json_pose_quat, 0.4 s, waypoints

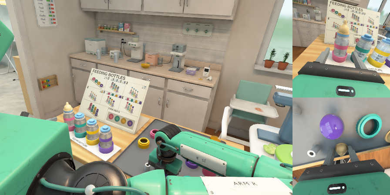R 361 -360 25, 0 0 -100, -41 -91 0, 44. L 556 187 72, 91 -40 -10, -41 -91 -1, 76. Base. Camera -109 -344 585, 90 13 -42, 17 -98 6
{"right": {"position": [0.361, -0.360, 0.025], "rotation": [0.001, -0.978, 0.208, 0.000], "gripper": 0.044}, "left": {"position": [0.556, 0.187, 0.072], "rotation": [0.136, 0.723, -0.158, 0.659], "gripper": 0.076}, "base": [0.000, 0.000, 0.000]}

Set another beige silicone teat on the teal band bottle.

{"right": {"rotation": [0.001, -0.978, 0.208, 0.001], "gripper": 0.038}, "left": {"position": [0.555, 0.187, 0.072]}}
